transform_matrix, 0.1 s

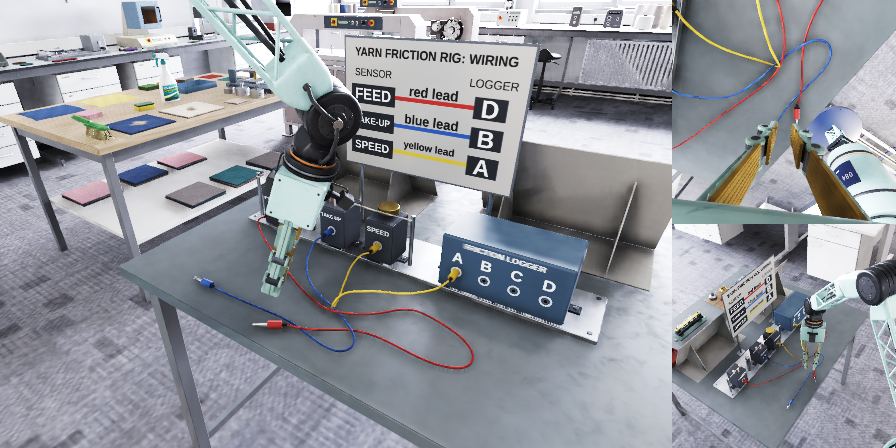R 626 -206 100, -13 30 -95, -91 -42 -1, 28. Camera 149 -687 582, 71 51 -48, 57 -82 -2
matrix: 0.397 -0.909 -0.128 0.626 -0.858 -0.417 0.300 -0.206 -0.326 -0.009 -0.945 0.100; gripper: 0.028

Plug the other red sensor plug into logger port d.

matrix: 0.477 -0.864 -0.158 0.616 -0.821 -0.503 0.271 -0.219 -0.314 0.000 -0.949 0.093
